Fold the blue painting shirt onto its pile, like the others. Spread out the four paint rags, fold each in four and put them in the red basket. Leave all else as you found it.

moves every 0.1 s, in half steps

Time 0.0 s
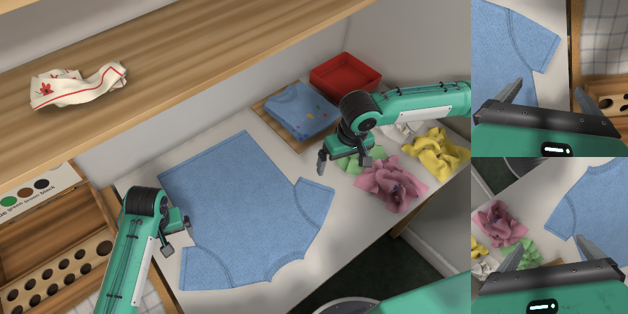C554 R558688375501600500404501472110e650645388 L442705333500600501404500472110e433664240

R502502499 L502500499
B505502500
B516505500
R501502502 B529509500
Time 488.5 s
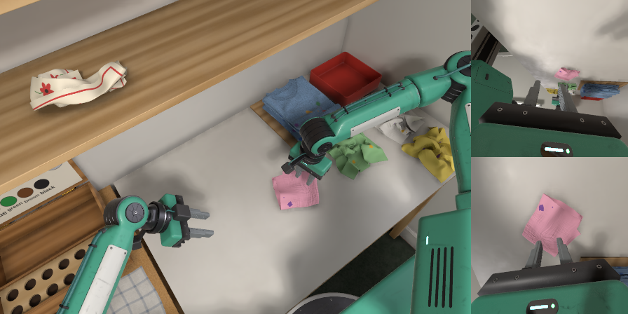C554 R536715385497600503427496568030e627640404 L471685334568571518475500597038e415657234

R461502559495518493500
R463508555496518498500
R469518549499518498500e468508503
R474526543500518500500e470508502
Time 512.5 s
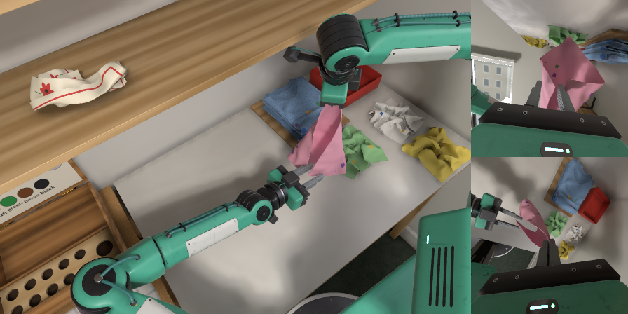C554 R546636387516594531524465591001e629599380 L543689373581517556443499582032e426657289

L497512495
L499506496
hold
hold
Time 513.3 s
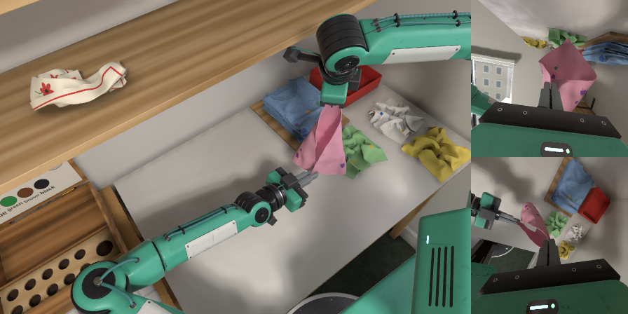C554 R546636387516594531524465591001e629599380 L543690373581517556443500582002e425660288

hold
hold
hold
hold
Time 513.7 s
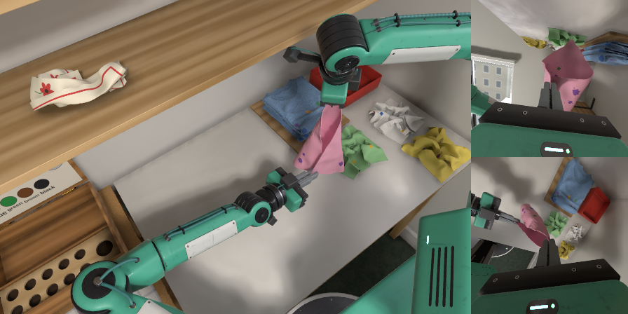C554 R546636387516594531524465591001e629599380 L543690373581517556443500582002e425659288

hold
hold
hold
hold
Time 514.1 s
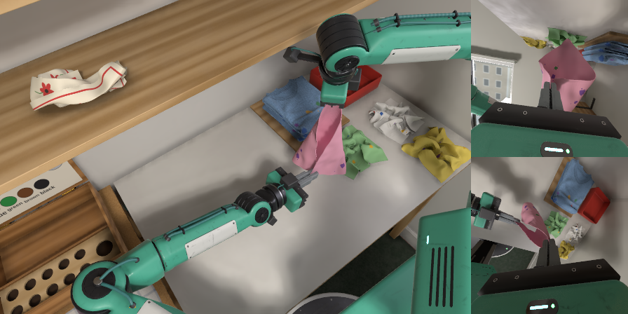C554 R546636387516594531524465591001e629599380 L543690373581517556443499582002e425659288

L502500496
R502502496500504503500 L499498496498500501500
R502504496499510506500 L497496495498500504500
R501506494500518510500e504496495 L492492496496500508500
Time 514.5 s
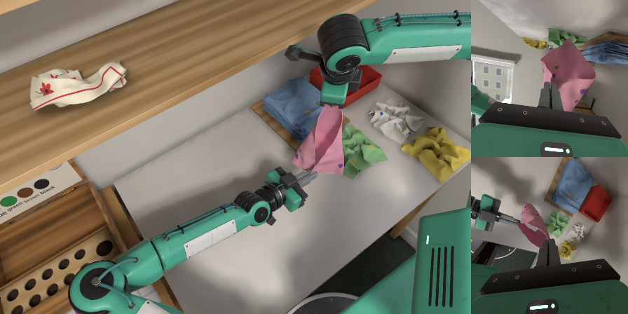C554 R546636387515594530529467590001e630599380 L542689372581520556443499582002e425657288

R501508494499524513500 L488488494493498510500
R500508493500528514500 L484486492493498510500
R500510493499530516500 L483486490493498510500
R497510492499532516500e507496495 L479488491491498511500
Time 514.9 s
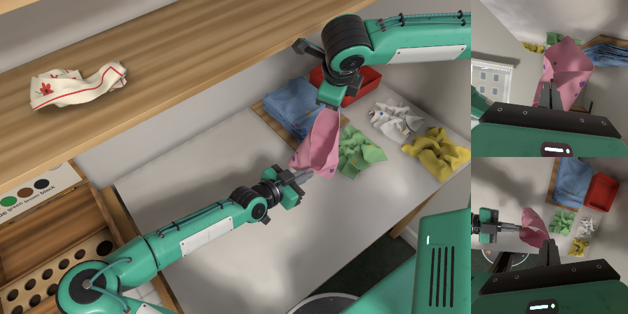C554 R546637386512595527548470583001e632599379 L539686371579527555442500582002e426647284

R495510493499532516500 L479488491492498513500
R494510492499530516500 L478488489492500513500
R495512493499530516500 L476488487491500511500
R494514495499532516500 L475488488493498510500
